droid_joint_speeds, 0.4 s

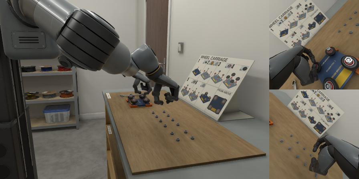R joints 38 60 -70 124 20 -63 73, 510 -110 998, 0 0 -100, 98 19 0, 8, tips 17 29 108, 25 64 109, 6 43 75, -13 40 66. L joints -2 47 -26 118 24 -58 27, 500 243 949, -1 0 -100, -97 24 1, 5, tips 16 -31 107, 25 -62 109, 6 -44 69, -13 -40 63. Torso joints 810. Base. Camera 243 -835 1243, 19 95 -23, 98 -19 0

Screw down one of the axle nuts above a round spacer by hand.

[0.00, -0.01, 0.00, 0.00, 0.00, -0.01, 0.00, 0.91, 0.000, 0.000, 0.000, 0.000, 0.000, 0.000, 0.000, 0.000, 0.000, 0.000, 0.000, 0.000, -0.01, -0.54, -0.05, -0.09, -0.94, -0.64, 1.00, 1.00, 0.001, -0.002, 0.000, 0.000, 0.006, 0.000, 0.000, 0.001, 0.006, 0.000, 0.000, 0.004, 0.000, 0.000, 0.000, 0.000]
